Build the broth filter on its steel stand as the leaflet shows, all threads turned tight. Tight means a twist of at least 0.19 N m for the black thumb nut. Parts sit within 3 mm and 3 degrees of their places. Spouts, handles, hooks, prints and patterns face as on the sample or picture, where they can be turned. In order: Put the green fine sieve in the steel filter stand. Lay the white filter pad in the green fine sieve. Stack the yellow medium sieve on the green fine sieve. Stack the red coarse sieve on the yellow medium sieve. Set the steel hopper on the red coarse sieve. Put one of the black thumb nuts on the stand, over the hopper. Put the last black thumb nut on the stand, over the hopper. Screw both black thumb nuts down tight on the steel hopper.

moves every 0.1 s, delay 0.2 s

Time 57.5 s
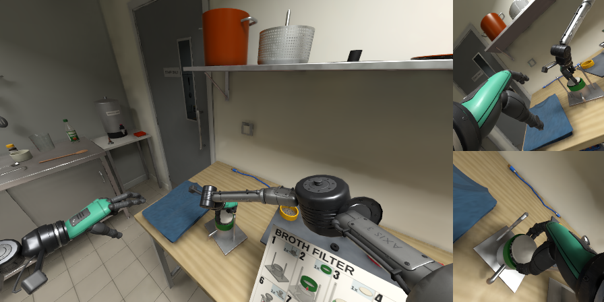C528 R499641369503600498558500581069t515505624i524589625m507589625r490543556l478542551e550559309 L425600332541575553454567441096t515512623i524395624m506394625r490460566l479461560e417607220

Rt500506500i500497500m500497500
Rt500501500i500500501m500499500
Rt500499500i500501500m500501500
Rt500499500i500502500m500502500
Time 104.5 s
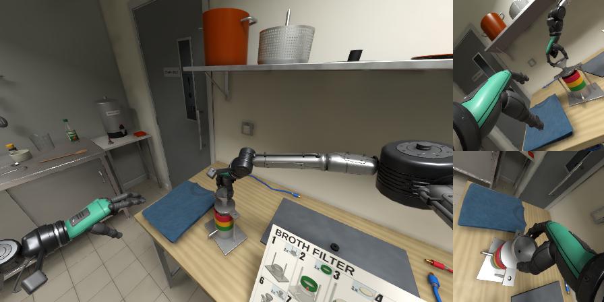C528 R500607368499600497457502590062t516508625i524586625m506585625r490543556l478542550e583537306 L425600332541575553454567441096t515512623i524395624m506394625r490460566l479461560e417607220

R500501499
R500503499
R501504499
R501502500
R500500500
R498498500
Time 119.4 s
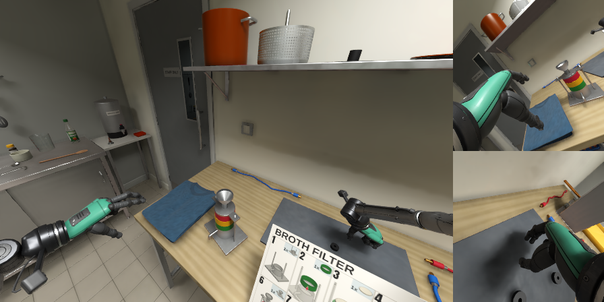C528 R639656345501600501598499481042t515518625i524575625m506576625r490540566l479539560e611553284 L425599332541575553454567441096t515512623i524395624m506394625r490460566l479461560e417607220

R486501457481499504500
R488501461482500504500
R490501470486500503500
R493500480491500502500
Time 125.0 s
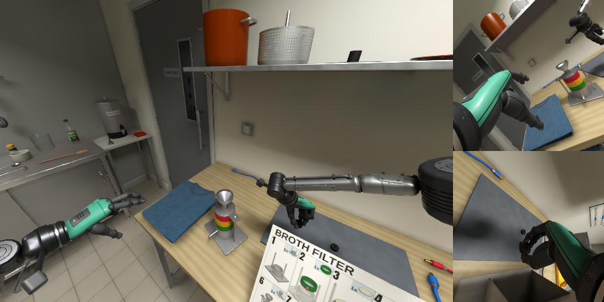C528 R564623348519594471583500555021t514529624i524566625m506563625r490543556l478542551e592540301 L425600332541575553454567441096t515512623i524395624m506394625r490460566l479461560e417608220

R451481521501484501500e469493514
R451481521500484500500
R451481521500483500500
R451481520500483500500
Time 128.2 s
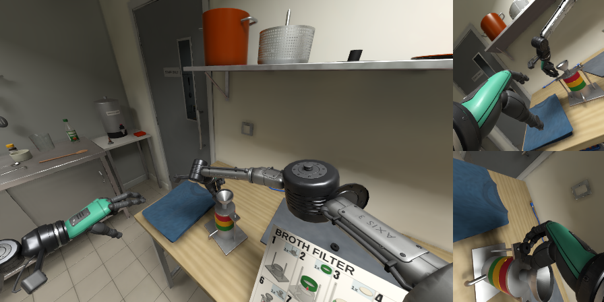C528 R490620381528596498510499599020t514529624i524567625m506563626r490543556l478542551e541550309 L425600332541575553454567441096t515512623i524395624m506394625r490460566l479461560e417607220

hold
hold
R500501500
R500503500t502513497i498491498
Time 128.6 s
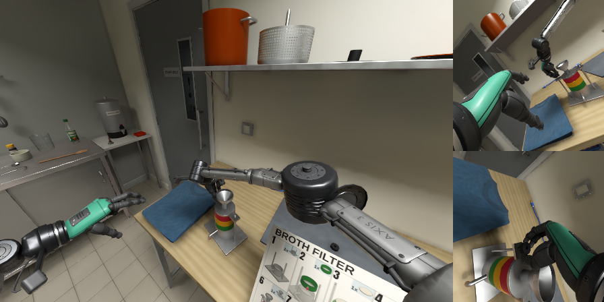C528 R490621381528596498510499599020t514529624i524567625m506563626r490543556l478542551e541551309 L425600332541575553454567441096t515512623i524395624m506394625r490460566l479461560e417607220

R500504499
R500504500
hold
Rt503515496i499491497m500495498
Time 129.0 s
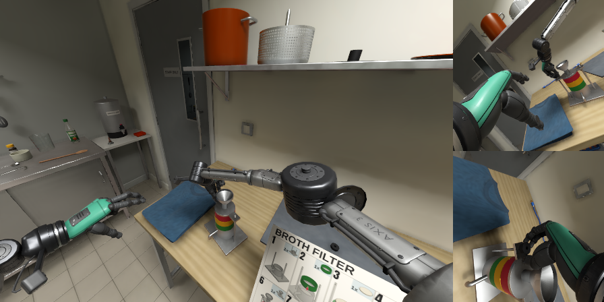C528 R490622381528596498510499599020t514529624i523566626m506563626r490543556l478542551e541551309 L425600332541575553454567441096t515512623i524395624m506394625r490460566l479461560e417607220

Rt503517495i499490497m500494497
Rt503519494i499489496m500493497
Rt502515496i499491498m500494498
R500501499t501505499i499497500m500498500
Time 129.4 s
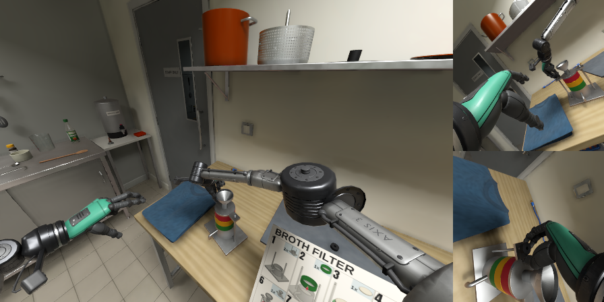C528 R490622381528596498510499599020t514529624i524566625m506562625r490543556l478542551e541551309 L425599332541575553454567441096t515512623i524395624m506394625r490460566l479461560e417607221

Rt500499500i500501500m500501500
Rt500498500i500501500m500501500
Rt500498500i500502500m500502500
Rt500498500i500502500m500502500
Rt501495500i500506500m500507500r500499501l500499501
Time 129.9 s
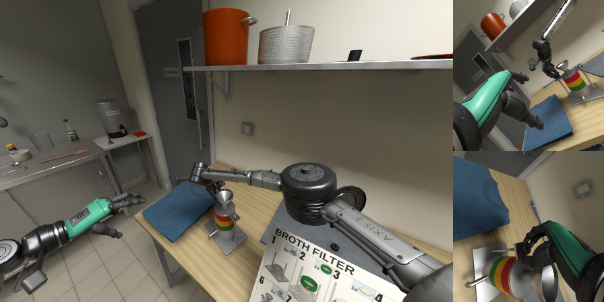C528 R490622381528596498510499599024t514527624i524568626m506564626r490543556l478542551e541552309 L425600332541575553454567441096t515512623i524395624m506394625r490460566l479461560e417607220

Rt501492500i500508500m500511500r500500503
Ri500505500m500509500r500499505l501498505
Rr500497505l501499503
Rm501501500r500498505l501499505
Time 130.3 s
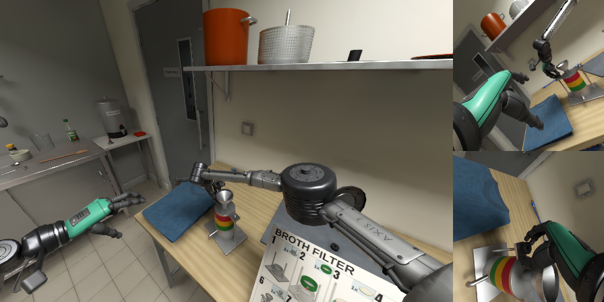C528 R490623381528596498510499599040t515520624i524576626m506575626r490543559l478540553e541552309 L425600332541575553454567441096t515512623i524395624m506394625r490460566l479461560e417607220

Rr500499505l500499504
R500499500l500499504
Rl500500502
R500497500
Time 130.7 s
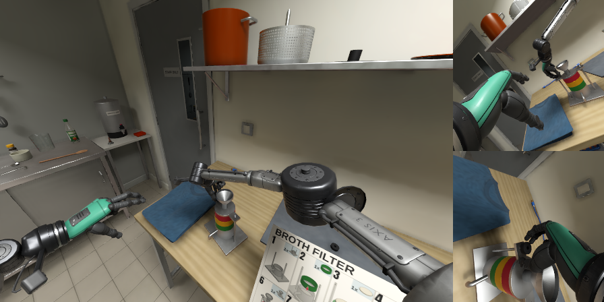C528 R490623381528596498510499599042t515518624i524576626m507576626r490540565l478539559e541552309 L425600332541575553454567441096t515512623i524395624m506394625r490460566l479461560e417607220

R500486500
R500473500
R501460500
R502453499e511474503
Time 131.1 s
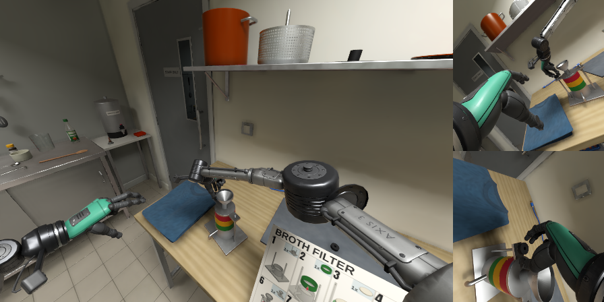C528 R490617381528596498510499599042t515518624i524576626m507576626r490540566l478539559e542549310 L425600332541575553454567441096t515512623i524395624m506394625r490460566l479461560e417607220

R509453497501502500500e516472503
R518461495502504501500
R529480492503509503500
R540500490504514504500
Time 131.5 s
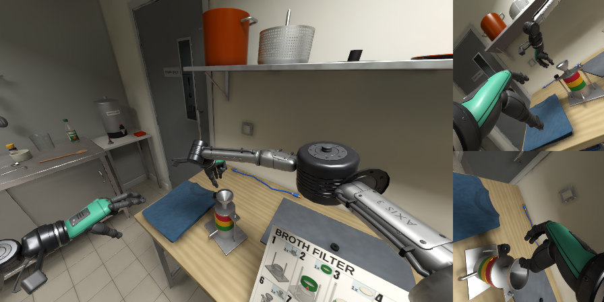C528 R494598380527596499513497599042t515518624i524576626m507576626r490540566l478539559e550539311 L425600332541574553454567441096t515512623i524395624m506394625r490460566l479461560e418607221

R547511488505517505500
R549516487505517505500e543505495
R550517486505517505500e540504493
R550518486505517505500e538507491
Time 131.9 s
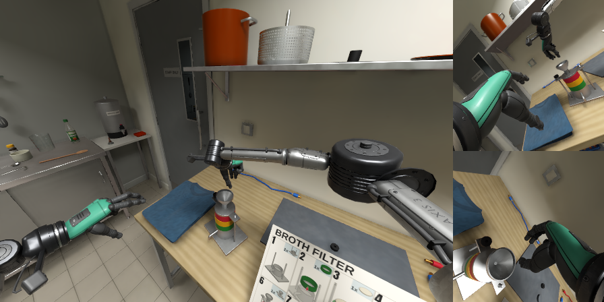C528 R512600375520598501535492593042t515518624i524576626m507576626r490540566l478539559e567539310 L425599332541575553454567441096t515512623i524395624m506394625r490460566l479461560e417607220

R550516487506517505500e538507488
R550519486505517505500e536510486
R550517486505517505500e535507484
R549516487505517505500
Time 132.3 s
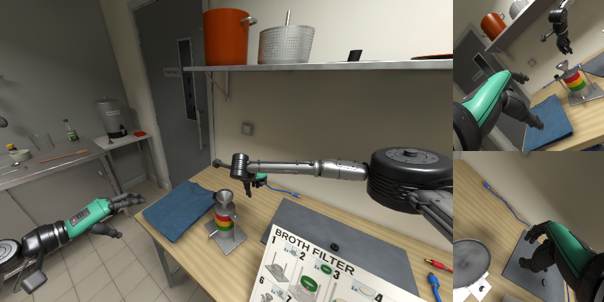C528 R534608369513599506558488580042t515518624i524576626m507576626r490540566l478539559e585542305 L425600332541575553454567441096t515512623i524395624m506394625r490460566l479461560e417607221

R549518486505517504500
R549517487506517504500
R549517487506517505500
R549517486505517505500e527503477
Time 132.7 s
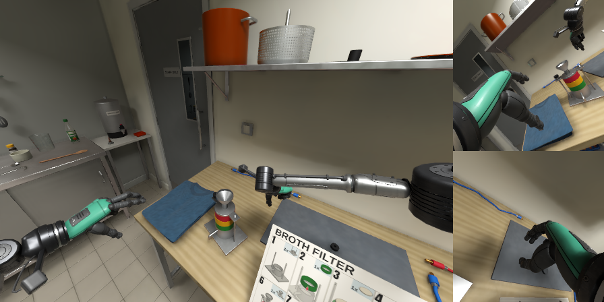C528 R555615363508599512577486562042t515518624i524576626m507576626r490540566l478539559e599546297 L425600332541575553454567441096t515512623i524395624m506394625r490460566l479461560e417607220

R549517486505516505500e524502477
R549517486506516505500e523504475
R549517486506517505500e521503475
R549517486505517505500e518501477
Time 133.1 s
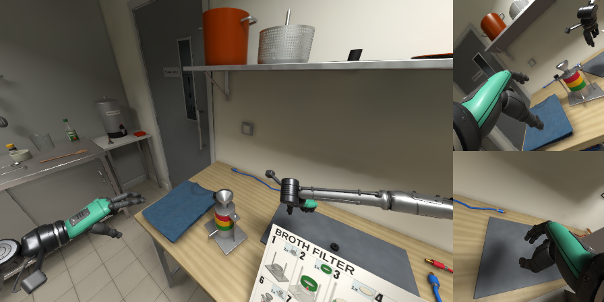C528 R576623357504598519591488540042t515518624i524576626m507576626r490540566l478539559e610548286 L425599332541575553454567441096t515512623i524395624m506394625r490460566l479461560e417607220

R549517486505517505500
R549517487506517505500
R549516487506516504500
R547518486506516504500
